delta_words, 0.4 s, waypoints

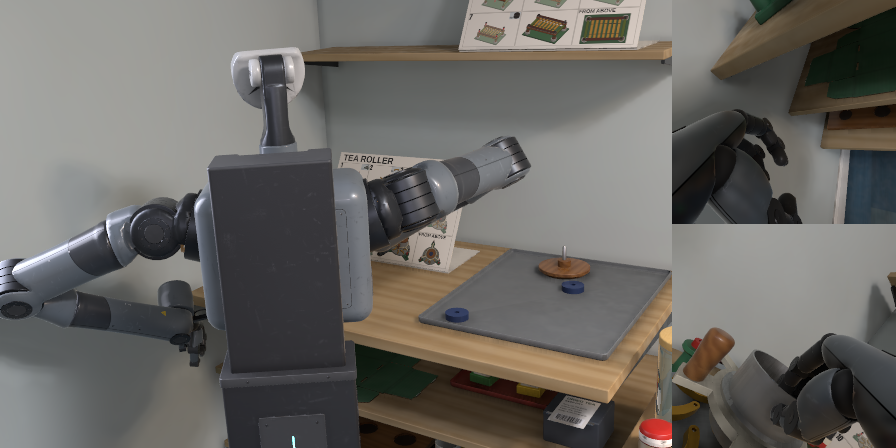R -91 591 1859, -29 82 50, -40 -57 71, 1, tips 17 42 122, 25 60 125, 6 59 124, -14 43 57. L -376 807 1675, 0 100 0, 10 0 -100, 16, tips 18 -24 107, 26 -69 109, 6 -44 75, -13 -40 67. Base. Camera 1530, -2 29 96, 100 7 0

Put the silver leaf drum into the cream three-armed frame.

R away 1 tipaway 0 open 23t500482501i501510499m500512499r500499505 L right 0 open 1t500500500i500501500m500500499r500500500
